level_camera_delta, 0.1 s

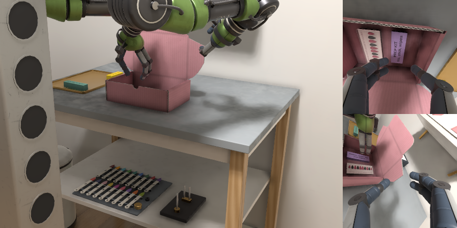R 113 194 1193, -30 35 89, 55 -70 46, 41, tips 0 -30 145, 12 29 147, -12 29 147. L -113 322 1299, 11 97 21, -88 0 47, 47, tips 0 32 145, 12 -32 147, -12 -32 147. Base. Camera 1170, 1 34 94, 100 -2 0

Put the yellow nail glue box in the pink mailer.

R500500500500500500501t500500500i500500500m500500500 L465485544497498499501t500500500i500500500m500500500 B500500500
